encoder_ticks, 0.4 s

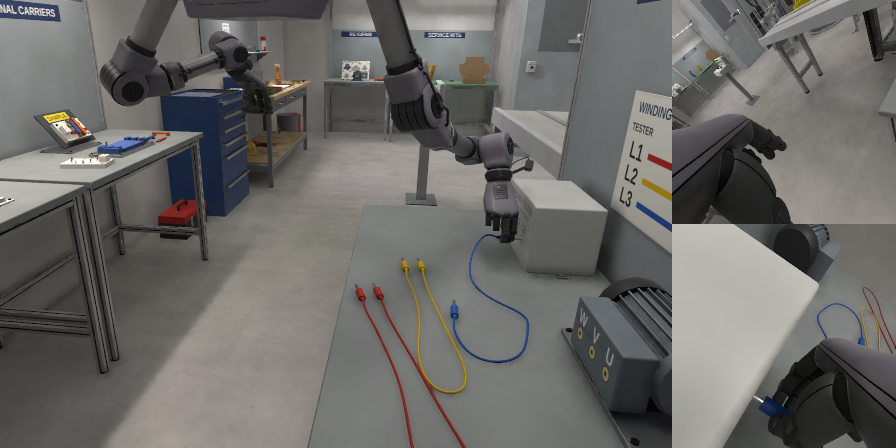R joints 14 13 55 -5 -89 150, 380 -465 918, 21 0 -98, -87 -45 -19, 9, tips 15 36 124, 22 60 125, 5 60 125, -12 43 56, -28 40 51. L joints -25 28 138 13 -73 22, 347 330 1164, 0 0 -100, -100 0 0, 96, tips 15 12 123, 26 -105 124, 5 -106 125, -16 -106 122, -40 -102 103. Torso joints 740. Base. Camera -815 -721 1371, 79 51 -35, 55 -84 1
2205,2195,2673,1992,1034,3760,9,15,36,124,22,60,125,5,60,125,-12,43,56,-28,40,51,1762,2370,3619,2200,1212,2293,96,15,12,123,26,-105,124,5,-106,125,-16,-106,122,-40,-102,103,740,0,0,2048

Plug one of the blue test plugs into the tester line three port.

2219,2202,2654,1995,1041,3755,0,22,71,105,20,40,116,5,41,115,-12,43,56,-28,40,51,1763,2368,3619,2200,1211,2292,96,15,12,123,26,-105,124,5,-106,125,-16,-106,122,-40,-102,103,740,0,0,2048
